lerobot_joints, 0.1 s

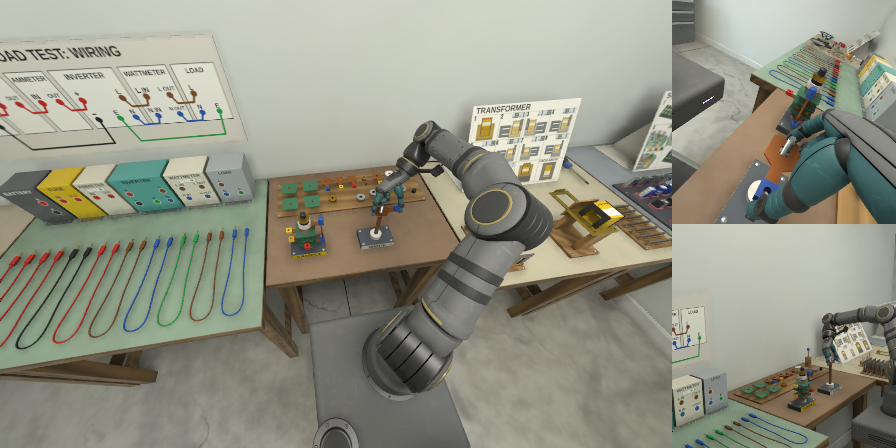R joints 58 42 54 80 3 97 -86, 406 -72 131, -40 1 -92, 3 100 0, 46, tips 12 0 105, 13 79 106, 5 38 52. Torso joints 476. Base. Head -10 52. Camera 14 145 614, 61 -11 -79, -17 -99 0
{"j1.pos": 58.4, "j2.pos": 42.1, "j3.pos": 54.3, "j4.pos": 79.8, "j5.pos": 2.7, "j6.pos": 97.4, "j7.pos": -85.5, "grip.pos": 57, "thumb_x.pos": 12.3, "thumb_y.pos": 0.3, "thumb_z.pos": 105.0, "index_x.pos": 13.2, "index_y.pos": 79.2, "index_z.pos": 106.0, "middle_x.pos": 5.3, "middle_y.pos": 38.3, "middle_z.pos": 52.4, "t1.pos": 476.4, "forward.pos": 0.0, "left.pos": 0.0, "turn_left.pos": 0.0, "pan.pos": -9.9, "tilt.pos": 52.1}

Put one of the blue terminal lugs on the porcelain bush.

{"j1.pos": 58.6, "j2.pos": 43.3, "j3.pos": 53.5, "j4.pos": 82.0, "j5.pos": 1.7, "j6.pos": 94.4, "j7.pos": -86.9, "grip.pos": 38, "thumb_x.pos": 12.7, "thumb_y.pos": 13.9, "thumb_z.pos": 105.9, "index_x.pos": 13.0, "index_y.pos": 67.0, "index_z.pos": 107.3, "middle_x.pos": 5.3, "middle_y.pos": 38.3, "middle_z.pos": 52.3, "t1.pos": 476.4, "forward.pos": -0.2, "left.pos": 0.0, "turn_left.pos": 0.0, "pan.pos": -9.9, "tilt.pos": 52.1}
